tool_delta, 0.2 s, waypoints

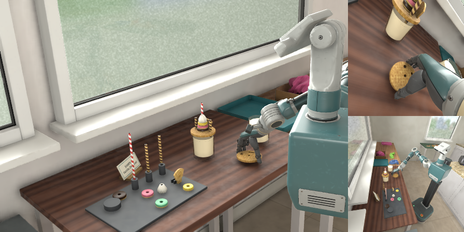R 249 791 1520, 0 100 1, -58 -1 81, 96, tips 15 -10 124, 20 103 125, 4 104 125, -12 100 122, -28 100 105. Base. Camera 816, -2 37 93, 100 6 0

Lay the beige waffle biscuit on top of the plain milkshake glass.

R499500498501501500497t500504501i500502499m500500500r500500500 B500500500
